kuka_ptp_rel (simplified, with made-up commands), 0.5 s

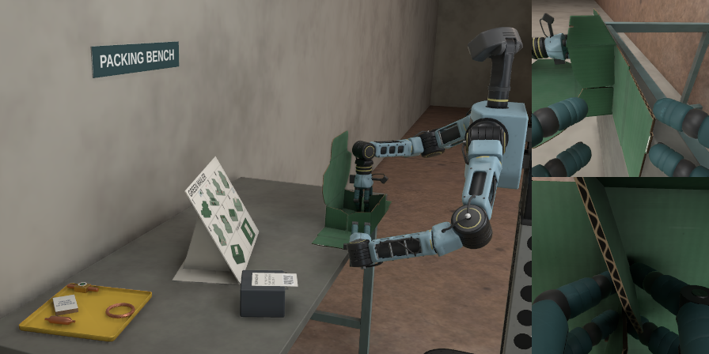R joints 53 33 -65 89 62 -94 -42, 481 -151 804, -5 0 -100, -1 100 0, 0, tips 18 0 128, 19 13 133, -19 7 124, -19 -7 125. L joints -6 49 -9 82 130 -75 -105, 406 254 815, 20 -95 -23, -4 23 -97, 41, tips 19 29 113, 19 -29 113, -19 -29 113, -19 29 113. Torso joints 674. Base. Camera 64 2002 1493, 34 -90 -26, -93 -36 2

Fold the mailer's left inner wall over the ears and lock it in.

R: PTP_REL {A1 -0.01, A2 0.04, A3 0.01, A4 0.10, A5 0.00, A6 -0.02, A7 0.05}
L: PTP_REL {A1 7.13, A2 -9.54, A3 -6.09, A4 -14.17, A5 -5.38, A6 -0.42, A7 -7.85}
L: GRIP(40.4)
